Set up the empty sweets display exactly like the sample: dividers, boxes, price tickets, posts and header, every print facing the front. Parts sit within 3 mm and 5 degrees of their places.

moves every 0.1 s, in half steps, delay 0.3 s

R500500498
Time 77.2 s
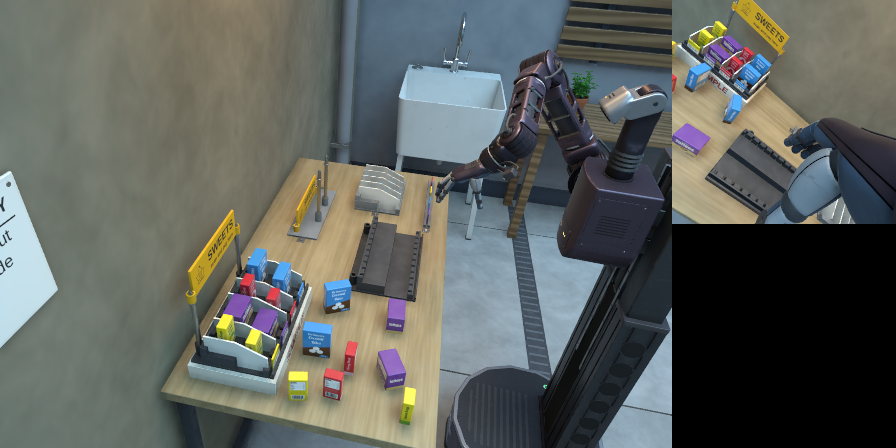C536 R582660503500600500404500528080t513490603i518589604m503590605r489590602l476588586e633595555

hold
Ri501500500r500491501l500498501
Rm501500500r500464495l502480506
Ri502500500m502500500r502446473l505455497
Rr502457456l506448473
Rr502480463l503468461
Rl502489470
Rl500500486
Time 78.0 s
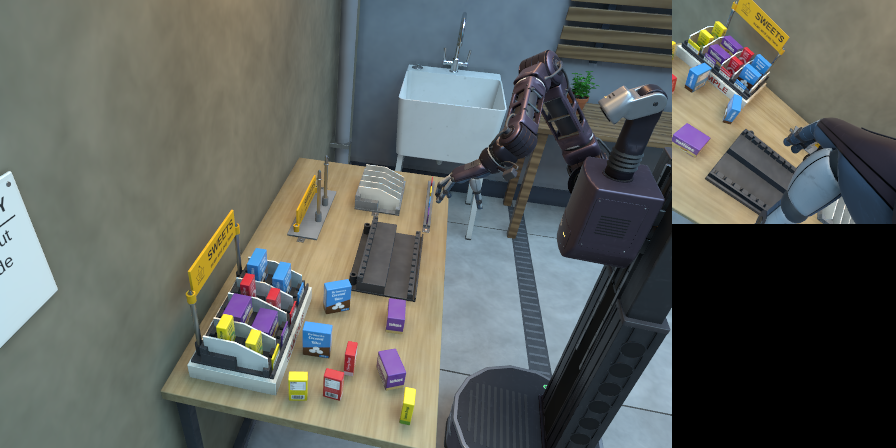C536 R582660503500600500404500528080t513490603i519589604m505590605r490543588l479554589e633595555

Rr500500495l501500495
Rr500501497l500501497 B503497501
Rr500501497 B511491502
Rr500500499 B521482505
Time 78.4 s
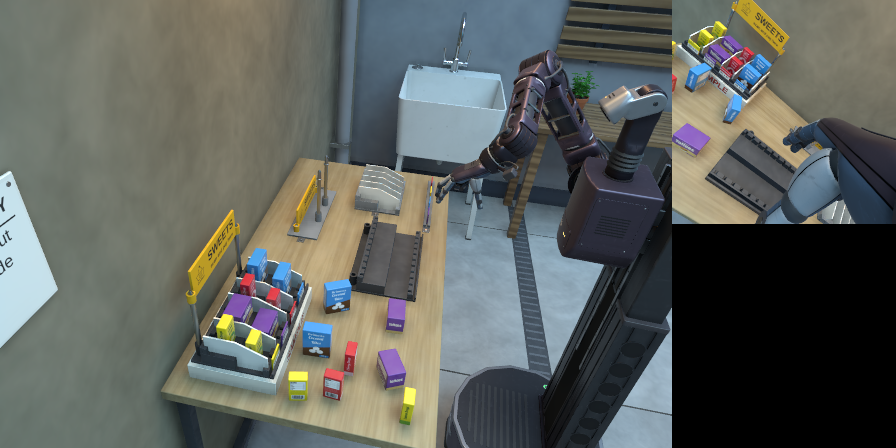C536 R582660503500600500404500528080t513489603i520589604m505590605r491533559l482532552e633595555

B531474507
B540467509
B546463510
B548460510
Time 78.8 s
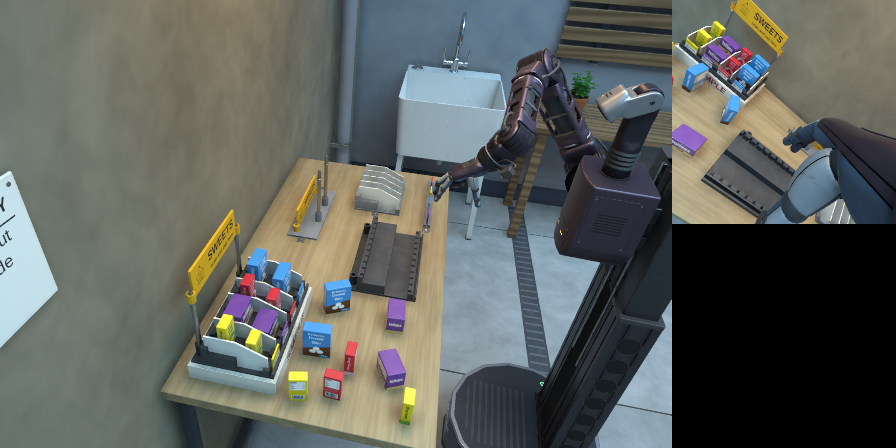C536 R579660507500600500404500527080t513489603i520589604m505590605r492534556l482533550e627595563

B548460510
B546462510
B540466509
B533472508
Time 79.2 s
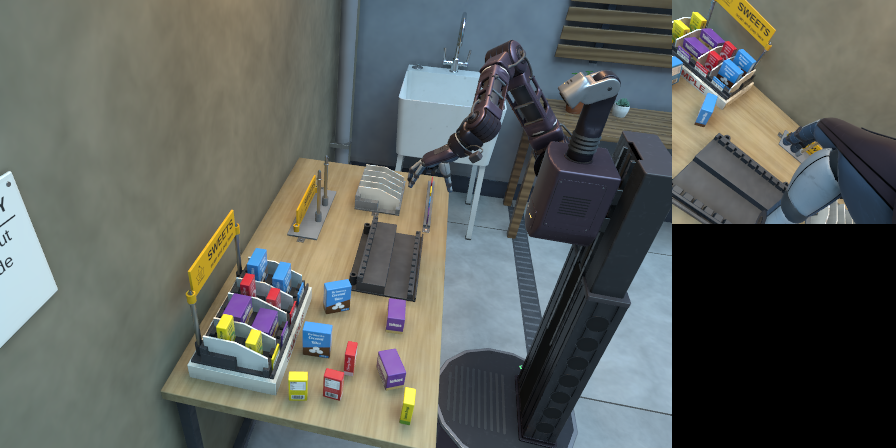C536 R563660526500600500403500524080t513489603i520589604m505590605r492534556l482533550e610595583

B524480506
B514489503
hold
hold
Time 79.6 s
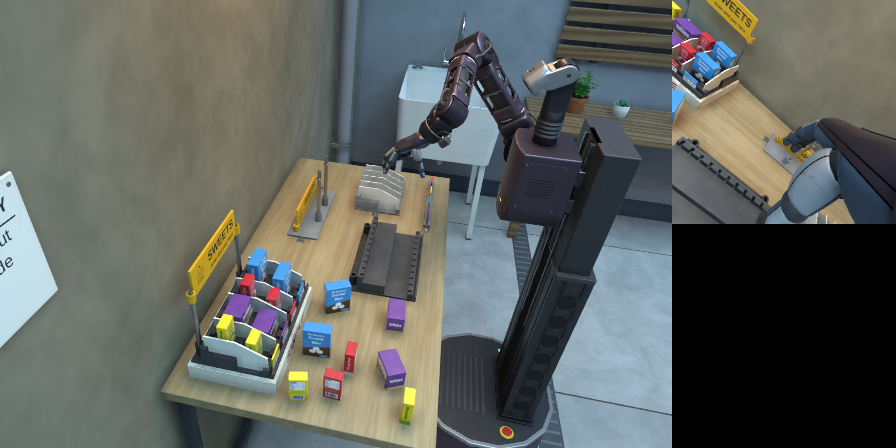C536 R550660541500600500402500521080t513489603i520589604m505590605r492534556l482533550e597595597

hold
hold
hold
hold
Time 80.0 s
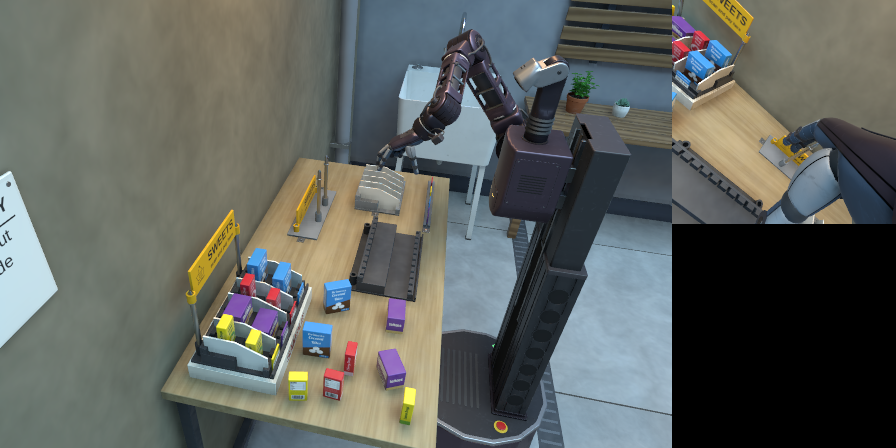C536 R550660542500600500402500521080t513489603i520589604m505590605r492534556l482533550e597595598

hold
hold
R502500516500488500500t500510501i500487501m500489500
R499506538500474502500t500512501i500485501m500488500
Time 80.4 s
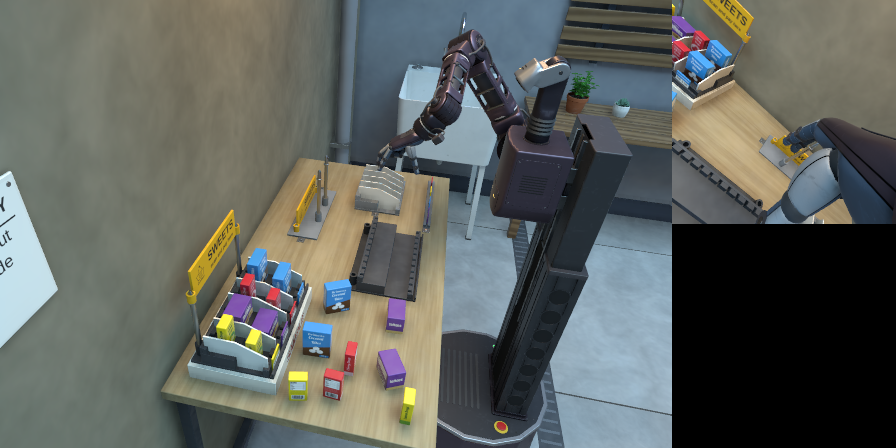C536 R549660542500600500402500521080t513489603i520589604m505590605r492534556l482533550e596595598

R498530568500458502500t500513501i500487500m500488500
R498554586500444502500t500512500i500489500m500488500
R498572598500436502500t500512500i500488500m500488500e509568642
R500578603500432504500t500512500i500488500m500488500
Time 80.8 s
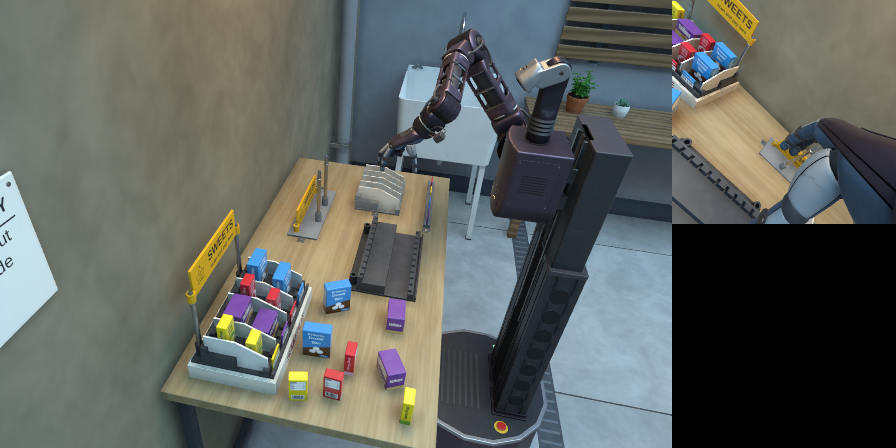C536 R549661547499600500400499509066t513499605i520576605m505579605r492534556l482533550e597598609

R500580601500432504500t500511500i500490500m500488500
R500580601500432502500t500510500m500495500
R498576598500434502500t500503500m500495500
R497570592500438504500t500503500m500497500e545598580
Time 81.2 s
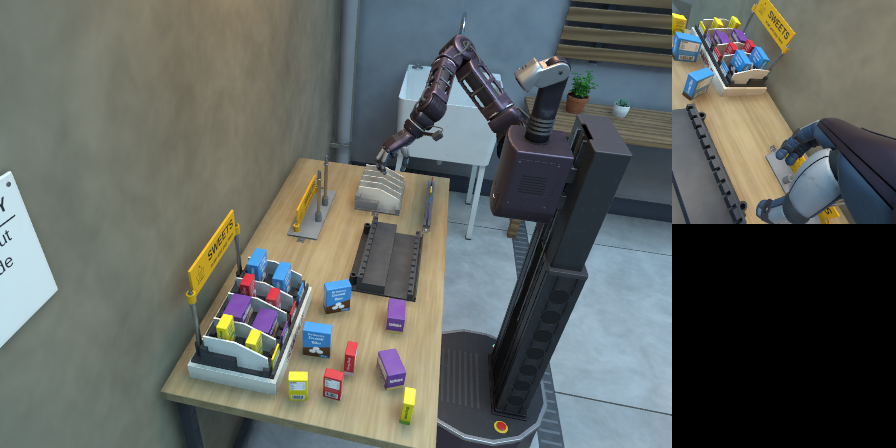C536 R549675567498600499406497465038t513513605i520562605m505565605r492534556l482533550e600614638

R497570590500438504500t500503499i500497499m500496499e540620569
R497570590500438504500t500501500i500499500m500498500e536628555
R497574592500438502500t500501500e524610533
R497576590500438502500i500501500e512580516
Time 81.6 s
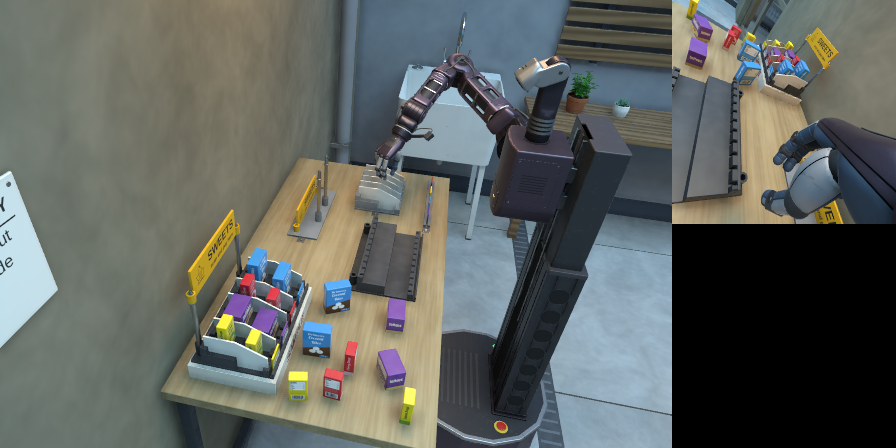C536 R548691587497600496431495428026t513519605i520558606m505559605r492534556l482533550e609636655

R499570572498448502500e500556504
R500558548498464502500e494536497
R499538524500480502500
R501518506
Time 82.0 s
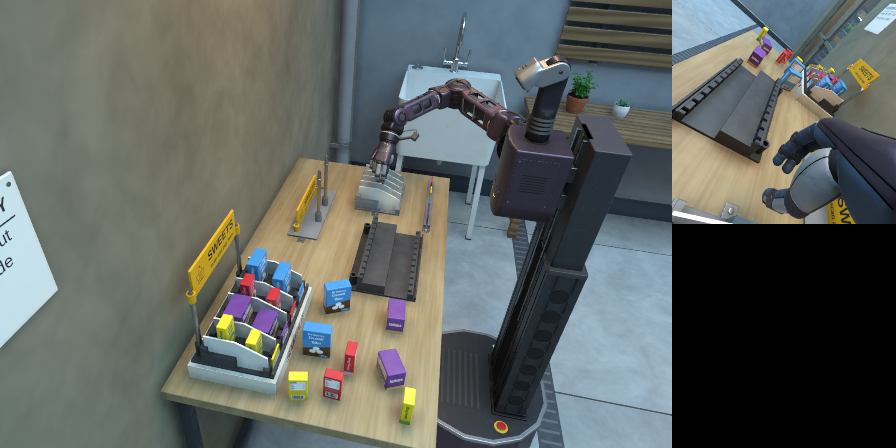C536 R548706606498600494466494406024t513521605i520557605m505557605r492534556l482533550e612654660

hold
R500498498502500500500
R500498498
R500502498t500505500i500496500m500495500
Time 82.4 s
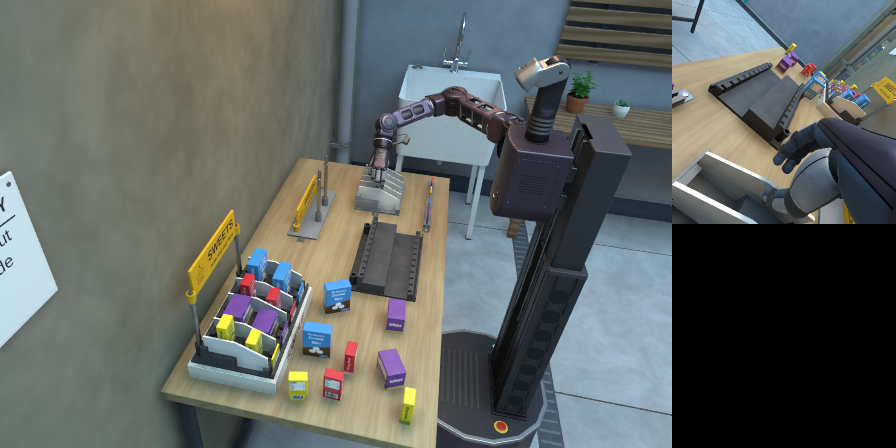C536 R548713611499600492478492403024t513521605i520557605m505557605r492534556l482533550e611657659

R500522496
R500542496502500500500t500505500i500496500m500494500
R501552494t500505500i500496500m500494500
R500546496t500505500i500496500m500494500
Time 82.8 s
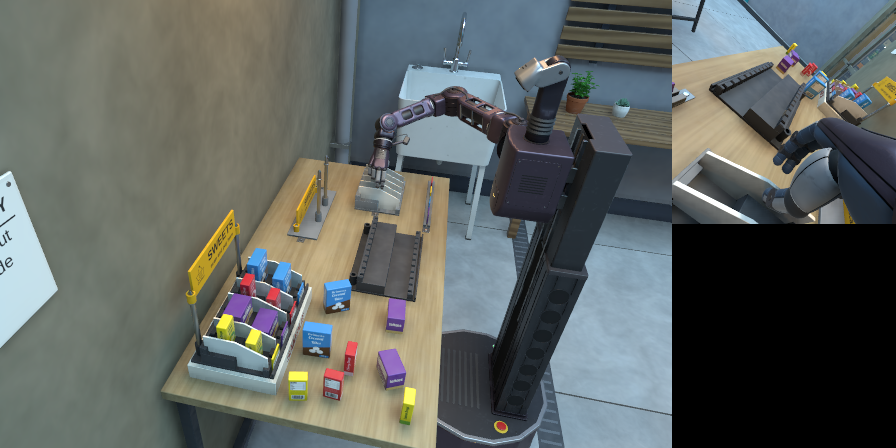C536 R548713611499600493478493403019t513523605i520555605m505555606r492534556l482533550e611657659

R500526496t500505500i500496500m500494500
Rt500505500i500495500m500494500
R502500498t500505500i500495500m500495499
R502500498t500502500i500495500m500499499
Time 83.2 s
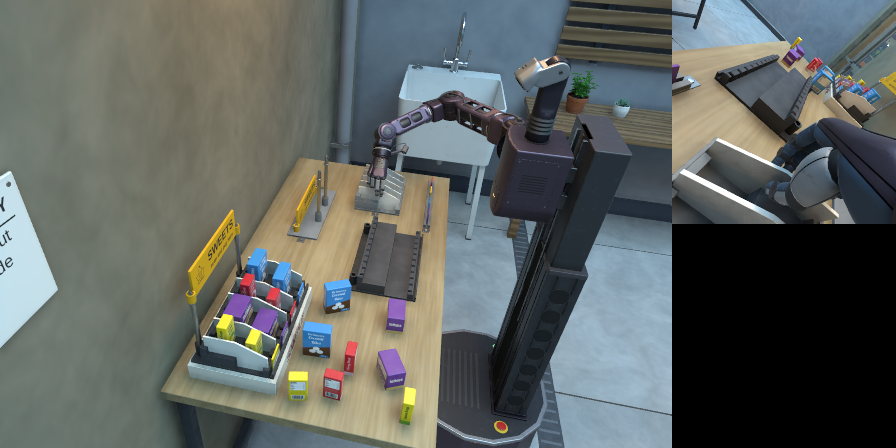C536 R548723611499600494478494403007t513529605i520550605m505548606r492534556l482533550e609661658

Rt500500499i500495500
Rt500507498i499498499m500495498
Rt501516494i498495497m499491496r500500498l501500498
Rt503525490i497491495m499488494
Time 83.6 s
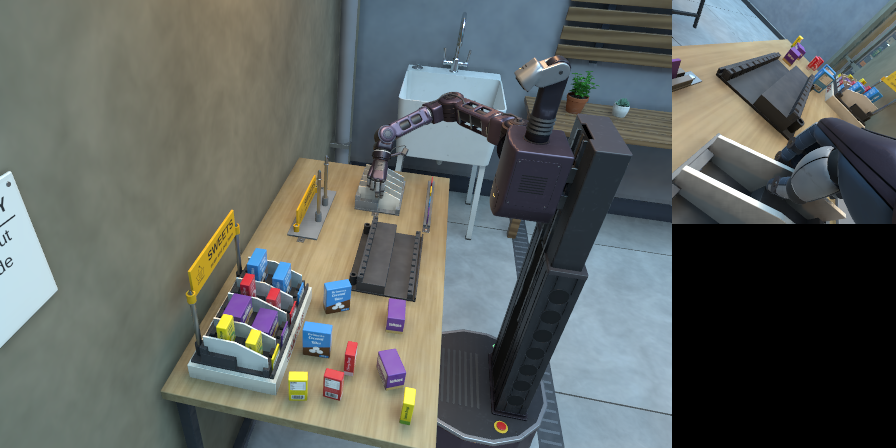C536 R548723610498600494478494403002t513531605i520546606m505546606r492534556l482533550e610661658

Rt503525488i498490495m499487493r500500497
Rt503524489l500500498
Rt503523489r500500498
Rr500500498l500500498
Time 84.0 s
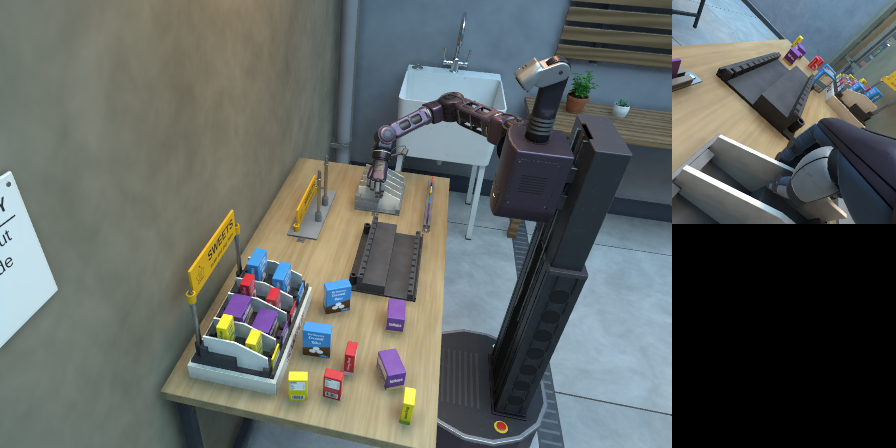C536 R548723610499600494478494403000t513534604i519545605m507545606r492534554l482533548e610661658

Rr500500498l501500498
R500496496
Rm503486492r500500498l500501498
hold
hold
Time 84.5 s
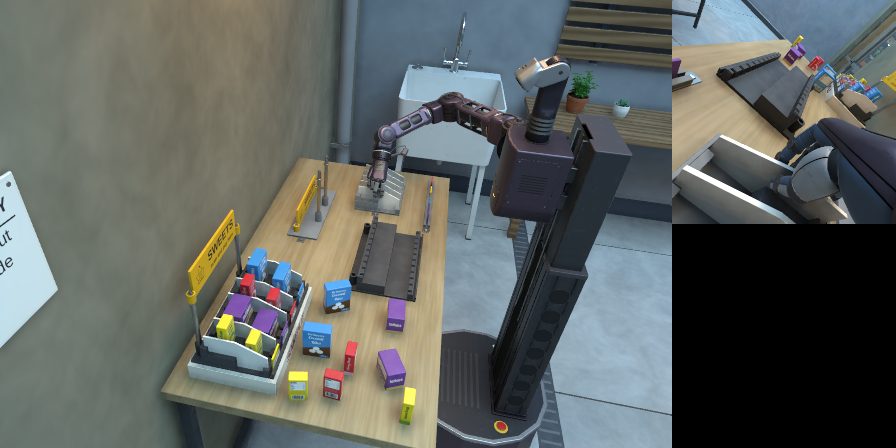C536 R548723610499600494478494403000t512534604i520545605m501545606r492533551l482533546e609661658

Rt503523489i497490495r500500498l501499503
hold
hold
Rl501499502
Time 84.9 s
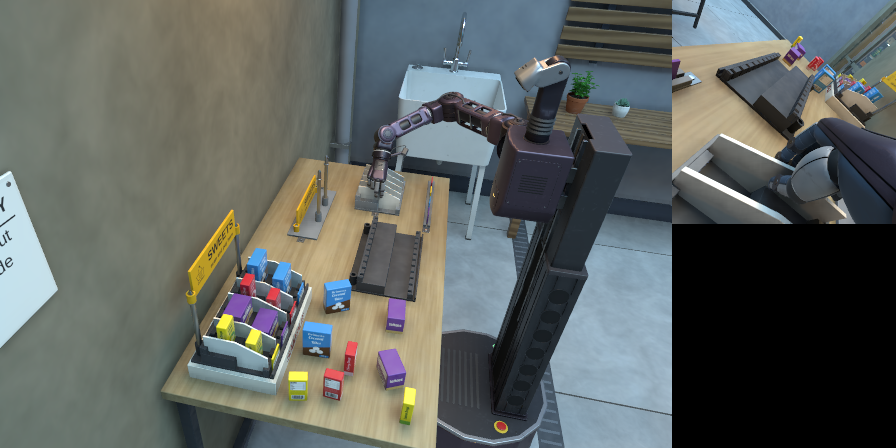C536 R548723610499600494478494403000t512534604i520545605m504545606r492533549l482534544e609661658

Rm500488493
Rl501499502
hold
hold
hold
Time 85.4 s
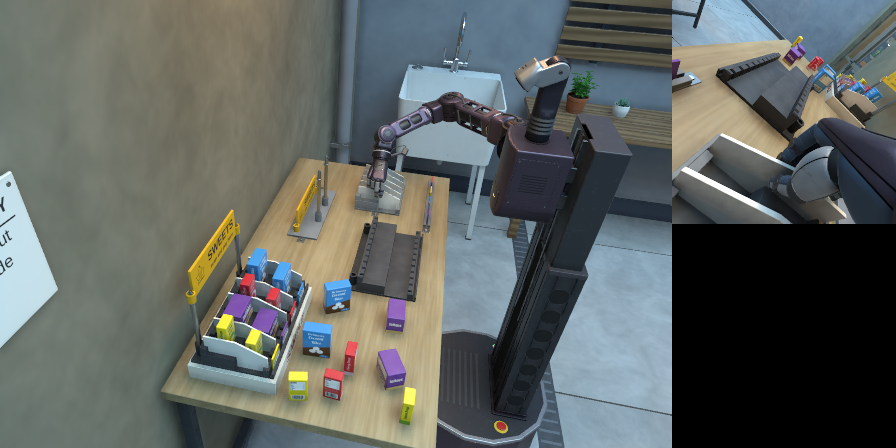C536 R548723610499600494478494403000t512534604i518545605m506545606r492533548l483532548e609661658

R502480498
R502458498
R502440496
R503436488e503468504
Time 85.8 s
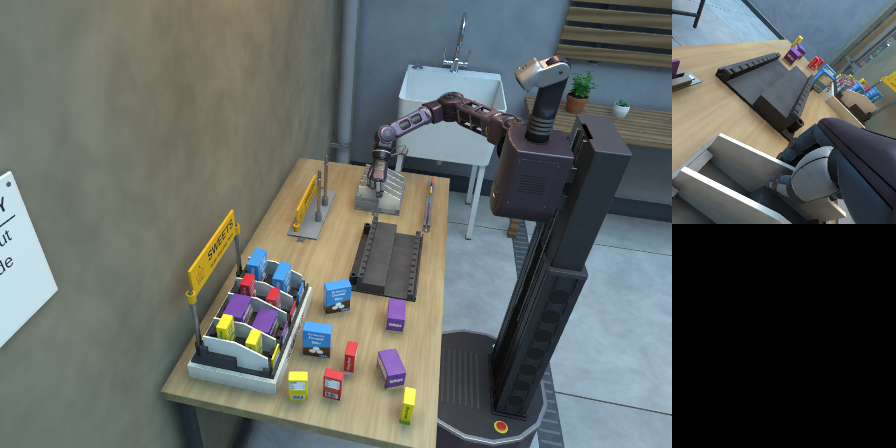C536 R548722610499600494478494403000t513534604i518545604m507545606r492533548l483532549e610661658

R501438456e491464495
R500448419
R498470387
R498490369
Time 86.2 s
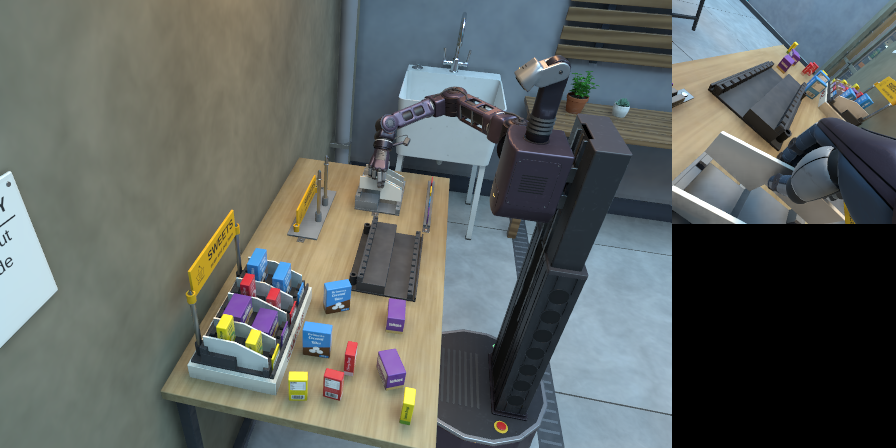C536 R548710607498600494478494403000t513534604i518545604m507545606r492533548l483532549e610655659

R500502363e429484451
R501504361e425478441
R500504363e422474428
R500504363e425474420
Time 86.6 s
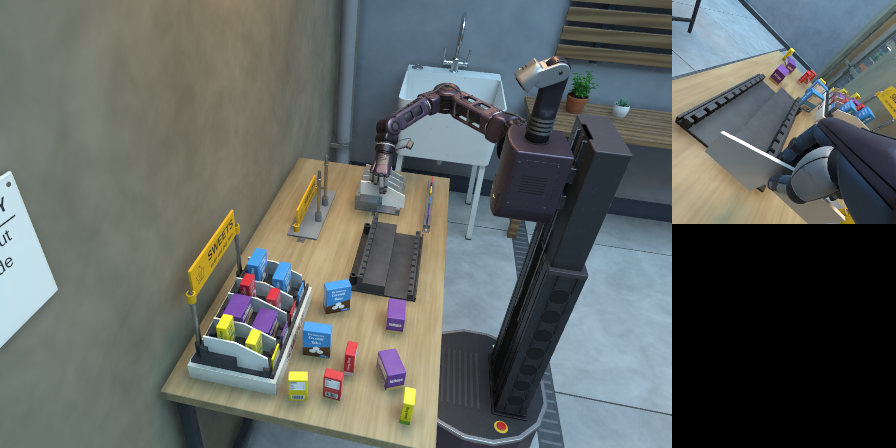C536 R547707583499600494478494403000t513534604i518545605m507545606r492533548l483532549e598651652

R498504363e426476409
R498504363e430476395
R499504361e437476386
R501502361
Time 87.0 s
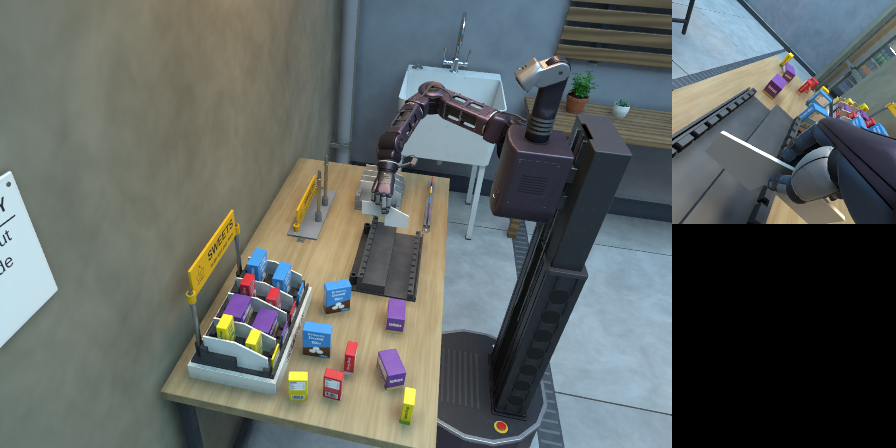C536 R547707555499600494478494403000t513534604i518545605m507545606r492533548l483532549e582646635

R500502363
R498502365e466494377
R499506371e474514382
R500508385e481542405
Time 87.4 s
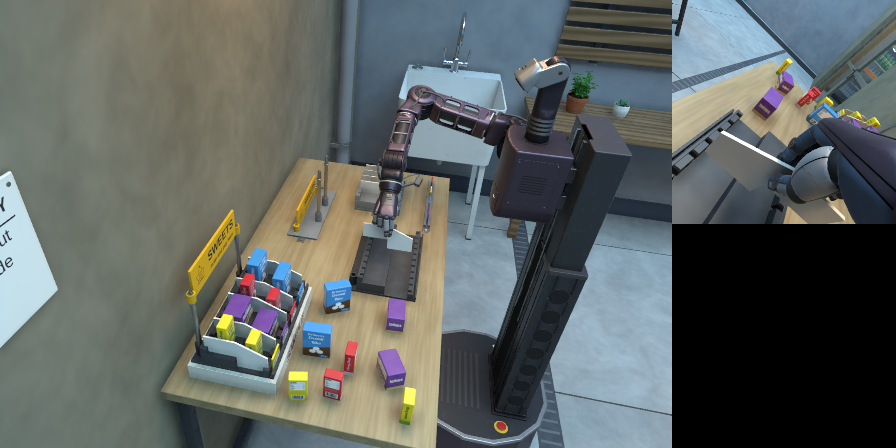C536 R546708528499600494478494403000t513534604i518545605m507545606r492533548l483532549e571642612

R498518417e488556434
R498524453e494550465
R498518482e497534488
hold
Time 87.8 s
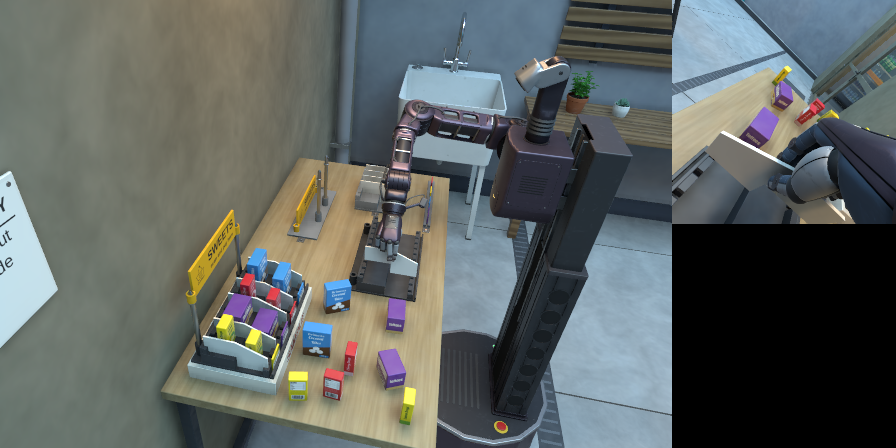C536 R546710505499600494478494403000t513534604i518545605m507545606r492533548l483532549e567648592

R500500500
hold
hold
hold
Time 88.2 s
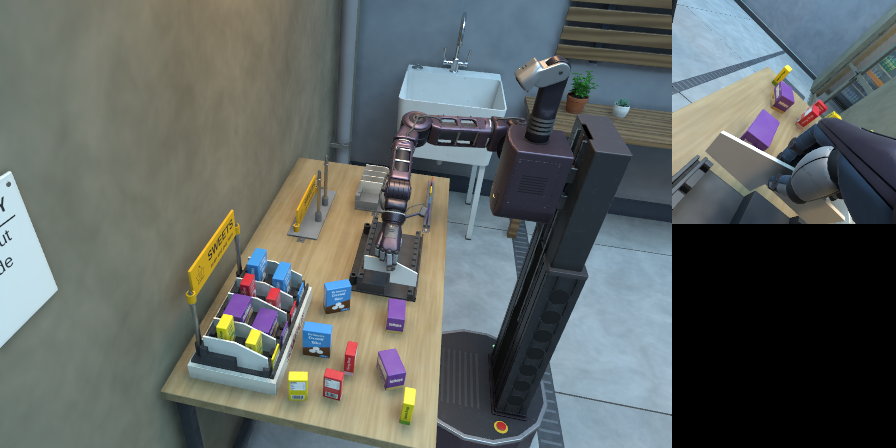C536 R546713503499600494478494403000t513534604i518545605m507545606r492533548l483532549e566653590

hold
R502500500
hold
R502500500
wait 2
R498504502502496502500
R496510502504490502500e500524502
R496516502504492502500
R496518502e500530500
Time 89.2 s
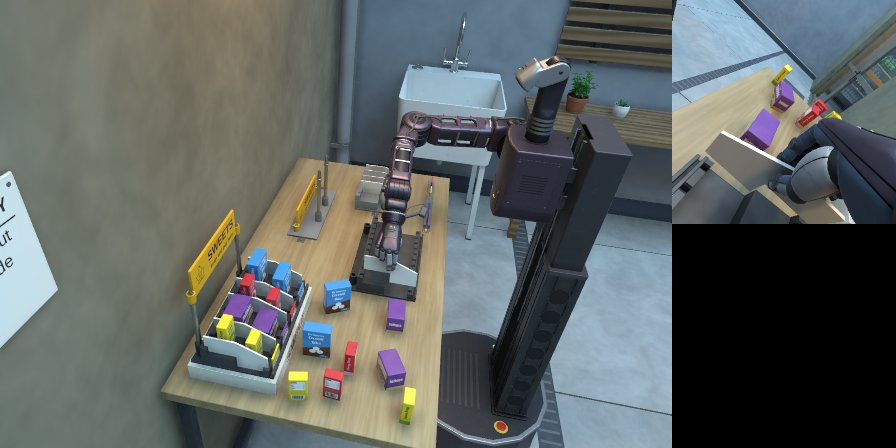C536 R545713503498600494479494402000t513534604i518545605m507545606r492533548l483532549e566653591

R496514502e500524500
R494512501e502526504
R496514500e502522502
R500520498e502526500
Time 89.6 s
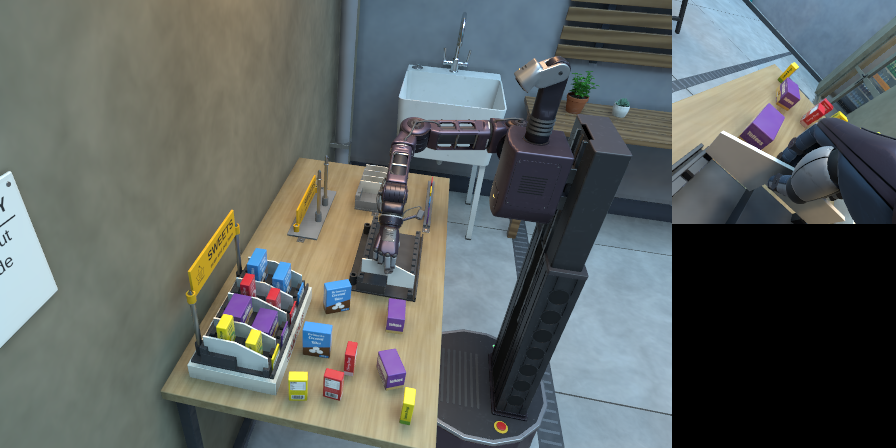C536 R544717504497600496482495402000t513534604i518545605m507545606r492533548l483532549e566659591

R502520498e502530498
R502524498e504532500
R502522500e504526502
R502516498e504520502
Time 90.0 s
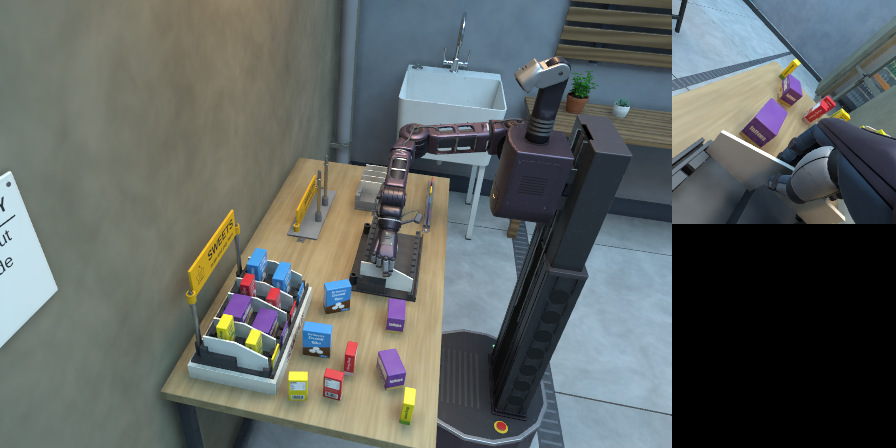C536 R544720504497600496482495402000t514534604i518545605m507545606r492533548l483532549e567664591

Re502514500
hold
R502500500
hold
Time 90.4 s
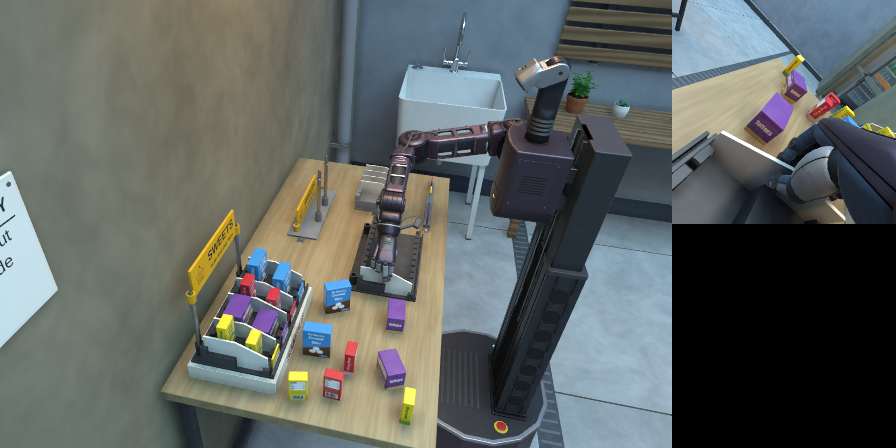C536 R544723504497600496482495402000t514534604i518545605m507544606r492533548l483532549e567669591

hold
Rt501512496i499495498m498494497l500499500
Rt500499500i500499500m500499500l500500501e502506502
Rt500498500i500502500m500502500l500501500
Rt500496500i500504500m501504500l500501500
Rt500490500i500511500m501512499r500500502
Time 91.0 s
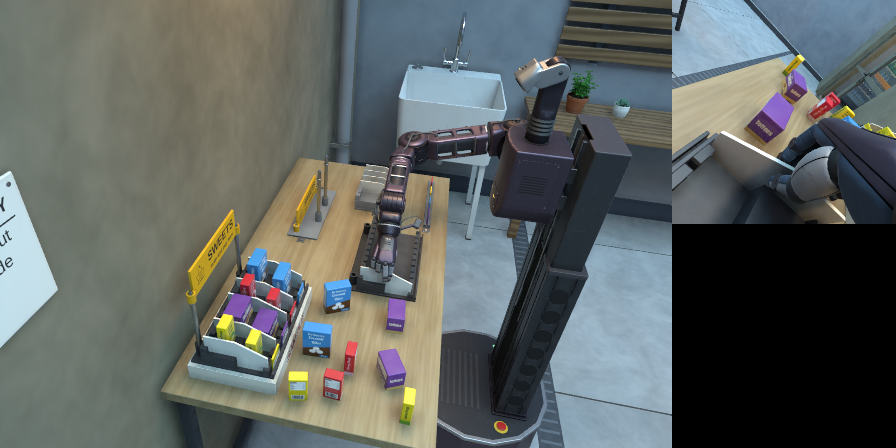C536 R544723504497600496482495402000t514533605i518546605m507545606r492533548l483531549e567669591

Rt499489499i501513500m500513499r500500503l500500501
R502498498i501508500m500508499r500499503
Rt499496500i501502500m498503500r500501504
hold
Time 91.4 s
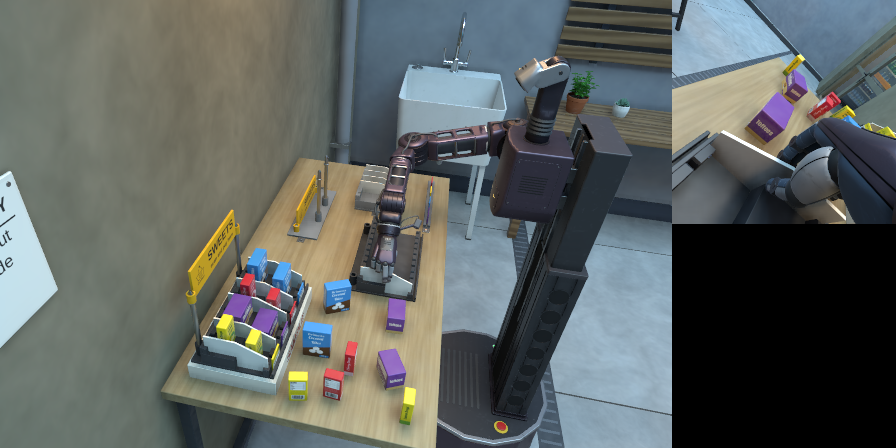C536 R544724504497600496482495402013t513526605i519553605m508553605r492533549l482532549e568670591

Rr500501503l500501500
Rm499499500e502506502
R502496498t500501500r500500502e502512500
R502486500e502512502
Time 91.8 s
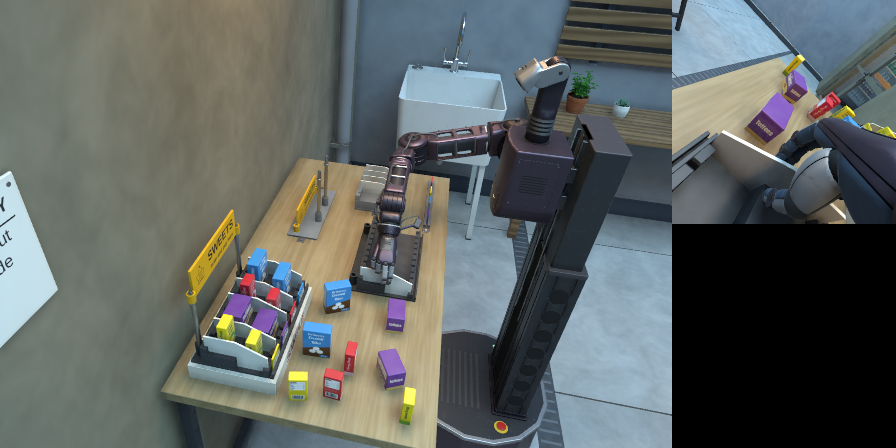C536 R544723504497600496482495402025t512520604i520557605m506558605r492534553l482532550e568670591

R502468500e502506504
R502448500e499494506
R502432502
R503434529
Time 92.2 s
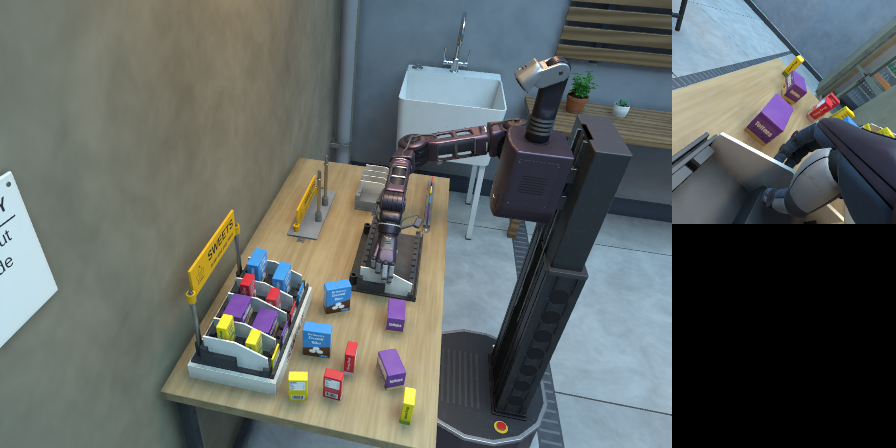C536 R544722504497600496482495402024t512521605i520557605m505557605r492534555l482533550e568671592

R504446571
R507466612
R508488634498502500500
R509500642e541498630
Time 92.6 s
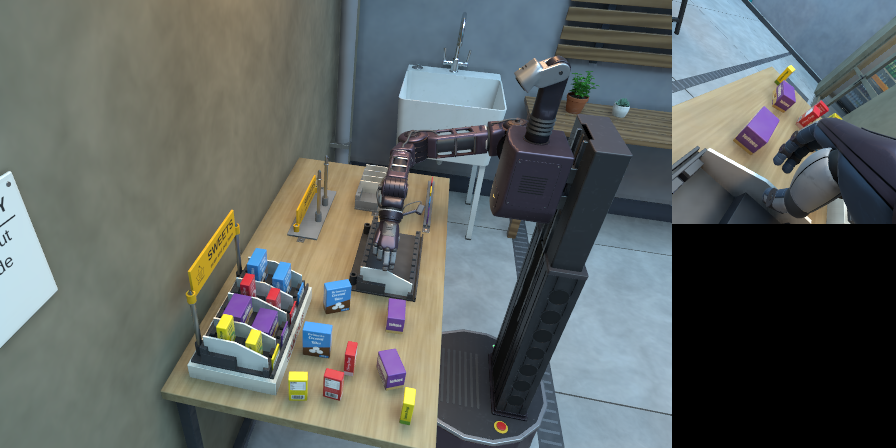C536 R544709507497600496482495402023t512521605i520557605m505557605r492534555l482533550e568666599

R509506644500502498500
R509506644
R509508644500502498500
R509508644
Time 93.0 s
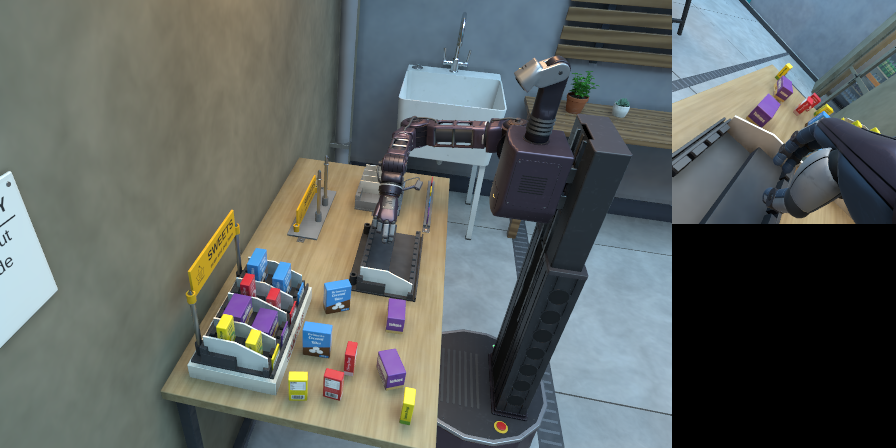C536 R545706534497600495481494402023t512521605i520557605m505557605r492534555l482533550e575666624

R509508642
R509506642500500498500e585498579
R509506644500502498500e586496569
R507506644e584494558
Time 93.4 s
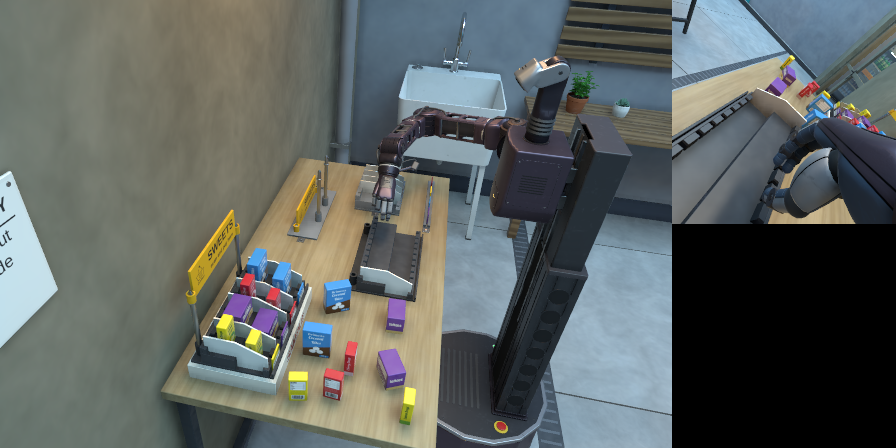C536 R547708564497600494480494402023t512521605i520557605m505557605r492534555l482533550e591668645

R507508644500502498500e579496548
R508506636e566492536
R507508630e553490527
R505512605e538496517
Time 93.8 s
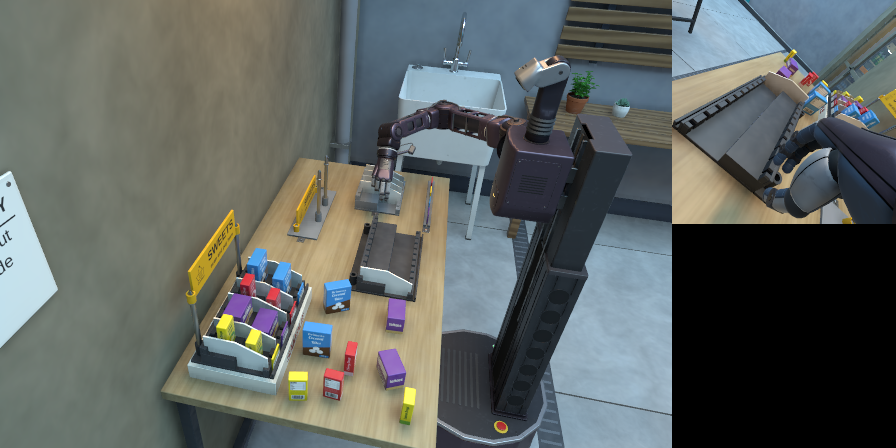C536 R549709593498600494479493402023t512521605i520557605m505557605r492534555l482533550e608667657

R504522569e523502509
R502524534502502500500
R501514512
hold
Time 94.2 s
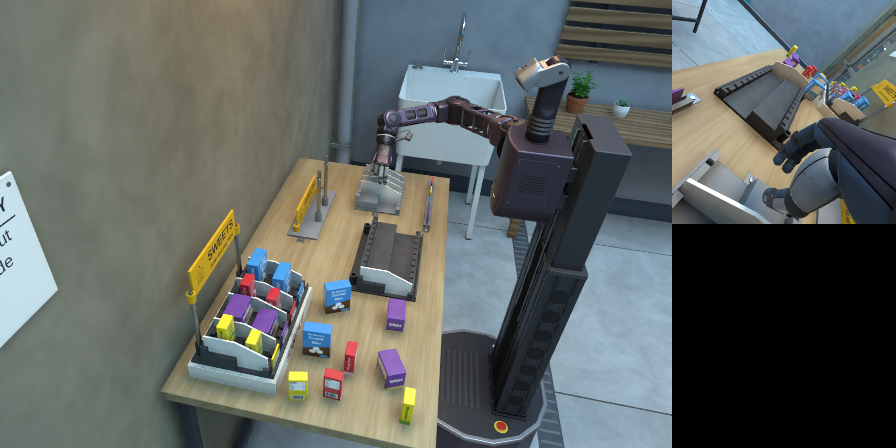C536 R550711617498600493479493403023t512521605i520557605m505557605r492534555l482533550e617666661

R500500496500500500500
hold
R500502496t500505500i500497500m500495500
R500518498
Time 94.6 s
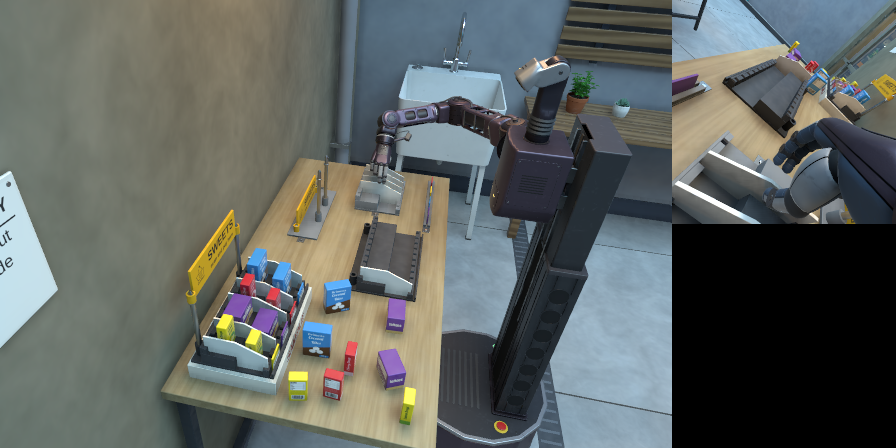C536 R550714620498600493478493403023t512521605i520557605m505557605r492534555l482533550e617667661

R500538496t500505500i500497500m500495500
R498546496t500505500i500497500m500495500
R498542496t500505500i500497500m500495500
R500524496t500505500i500496500m500495500
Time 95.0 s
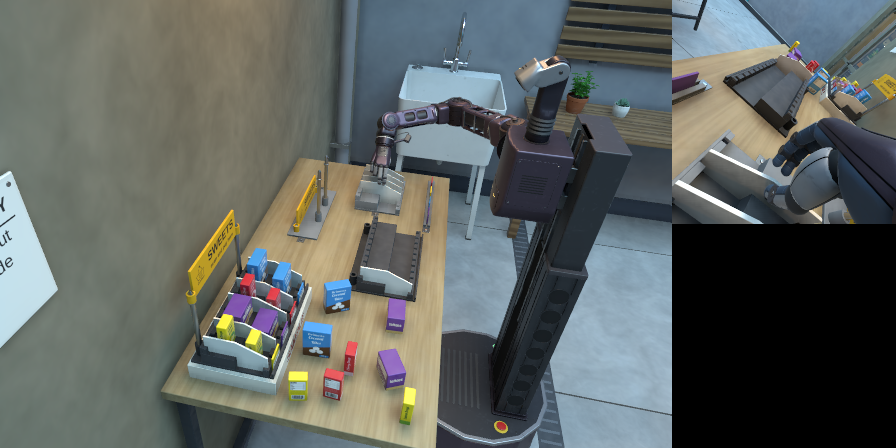C536 R550718620498600493478493403015t512526605i520554605m505553605r492534555l482533550e617668661

R502508496t500505500i500496500m500495500
R502500498500500500500t500505500i500496500m500495500
Rt500505500i500496500m500495500
Rt500500499i500496500m500500499
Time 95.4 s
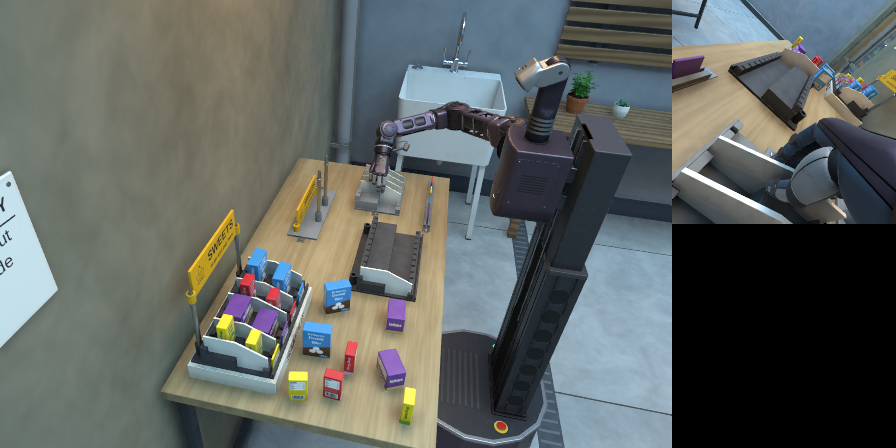C536 R550723620498600493478493403005t513531605i520550605m505547605r492534555l482533550e617671660

Rt500500499i500496500
Ri500496500
Rt501506498i500499499m500497499
Rt502515495i499496498m499493498r500500499l500500499
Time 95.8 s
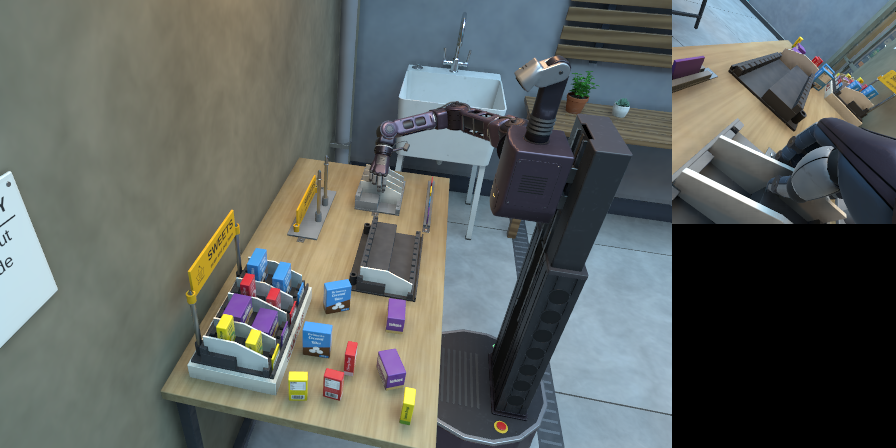C536 R550723620498600493478493403002t512531605i520546605m505546605r492534555l482533550e617671660

Rt503523490i498492496m499490495r500500497l501500498
Rt503524489i497490495m499489494
Ri497489495m499488493l501500498
Rr500500498l500500498
